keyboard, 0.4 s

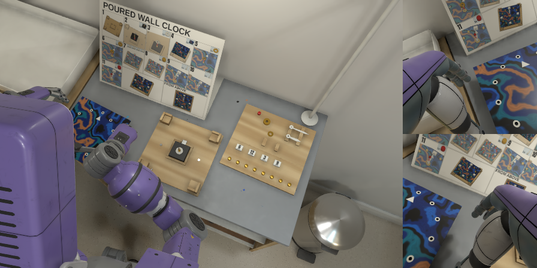R -248 946 365, -21 97 11, 44 0 90, 62, tips 15 -5 124, 15 99 125, 6 43 74, -10 40 66. L -478 958 477, 23 97 -13, -43 -2 -90, 89, tips 15 5 125, 21 -99 125, 4 -99 125, -12 -100 122. Base. Camera 1033, 0 92 38, 100 0 0

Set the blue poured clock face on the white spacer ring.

R> a13 f6 e1 j1
